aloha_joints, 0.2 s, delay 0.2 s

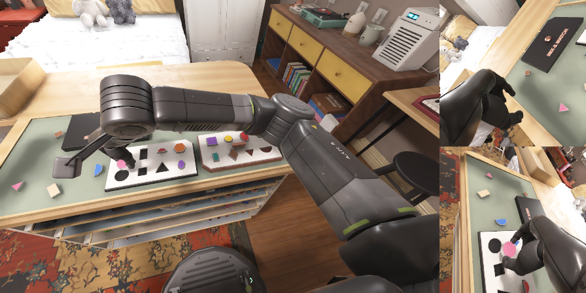R joints 89 4 -73 104 58 -81 43, 413 158 61, 0 0 -100, 60 80 0, 17, tips 15 25 124, 14 69 126, 6 45 63, -10 42 56, -22 42 51. L joints 116 85 -85 94 102 -76 -15, 470 470 144, 0 0 -100, -91 42 0, 19, tips 15 -23 124, 15 -71 126, 7 -43 74, -10 -40 66, -21 -39 59. Torso joints 183. Base. Camera 153 -14 417, 58 -16 -80, -22 -98 4
[2.028, 1.491, -1.485, 1.638, 1.788, -1.325, -0.264, 0.20, 0.015, -0.023, 0.124, 0.015, -0.071, 0.126, 0.007, -0.043, 0.074, -0.010, -0.040, 0.066, -0.021, -0.039, 0.059, 1.557, 0.061, -1.268, 1.817, 1.018, -1.420, 0.745, 0.17, 0.015, 0.025, 0.124, 0.014, 0.069, 0.126, 0.006, 0.045, 0.063, -0.010, 0.042, 0.056, -0.022, 0.042, 0.051, 0.183, 0.000, 0.000, 0.000]

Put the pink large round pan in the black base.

[2.029, 1.491, -1.485, 1.639, 1.788, -1.325, -0.262, 0.21, 0.015, -0.023, 0.124, 0.015, -0.070, 0.126, 0.007, -0.044, 0.073, -0.010, -0.041, 0.065, -0.021, -0.039, 0.060, 1.534, 0.023, -1.293, 1.808, 0.994, -1.391, 0.732, 0.01, 0.016, 0.034, 0.122, 0.016, 0.058, 0.123, 0.006, 0.045, 0.063, -0.011, 0.042, 0.056, -0.022, 0.042, 0.051, 0.183, 0.000, 0.000, 0.000]
